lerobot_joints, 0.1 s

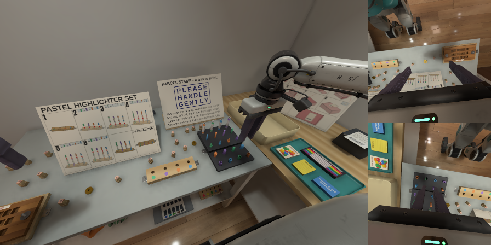R joints 130 76 -125 119 -79 89 -140, 370 -358 956, 0 1 -100, 0 100 1, 26. L joints 125 64 -96 109 -67 109 -132, 380 315 1093, 0 0 -100, 0 100 0, 128. Torso joints 337. Base. Head -19 42. Camera 149 -27 1313, 70 -24 -67, -33 -95 0
{"right_j1.pos": 130.0, "right_j2.pos": 75.6, "right_j3.pos": -124.5, "right_j4.pos": 118.6, "right_j5.pos": -79.4, "right_j6.pos": 89.5, "right_j7.pos": -139.9, "right_grip.pos": 21, "left_j1.pos": 125.2, "left_j2.pos": 64.1, "left_j3.pos": -96.4, "left_j4.pos": 108.9, "left_j5.pos": -66.7, "left_j6.pos": 108.5, "left_j7.pos": -132.1, "left_grip.pos": 100, "t1.pos": 337.4, "forward.pos": 0.0, "left.pos": 0.0, "turn_left.pos": 0.0, "pan.pos": -19.0, "tilt.pos": 42.1}

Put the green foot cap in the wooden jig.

{"right_j1.pos": 126.0, "right_j2.pos": 78.3, "right_j3.pos": -126.2, "right_j4.pos": 118.9, "right_j5.pos": -84.0, "right_j6.pos": 85.9, "right_j7.pos": -141.3, "right_grip.pos": 21, "left_j1.pos": 125.2, "left_j2.pos": 64.1, "left_j3.pos": -96.4, "left_j4.pos": 108.9, "left_j5.pos": -66.7, "left_j6.pos": 108.5, "left_j7.pos": -132.1, "left_grip.pos": 100, "t1.pos": 337.4, "forward.pos": -0.1, "left.pos": 0.1, "turn_left.pos": 0.0, "pan.pos": -18.8, "tilt.pos": 42.0}
